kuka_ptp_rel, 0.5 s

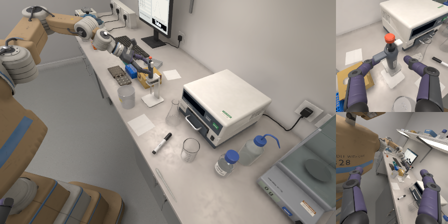R joints 92 39 -62 82 -52 73 132, 347 -92 443, -48 87 -7, 78 46 42, 126, tips 0 -74 146, 0 74 147. L joints 80 120 -80 123 -34 -13 -166, 348 618 224, 80 22 -56, 27 -96 -1, 52, tips 0 35 146, 0 -34 146. Torso joints 563. Camera 569 -56 679, -10 67 -74, 97 22 6

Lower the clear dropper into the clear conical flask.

L: PTP_REL {A1 -0.47, A2 9.85, A3 7.77, A4 8.96, A5 -5.34, A6 5.25, A7 8.82}
L: GRIP(33.3)
L: SET_thumb({thumb_x 0.0, thumb_y -12.0, thumb_z 0.0})
L: SET_index({index_x 0.0, index_y 11.9, index_z -0.1})
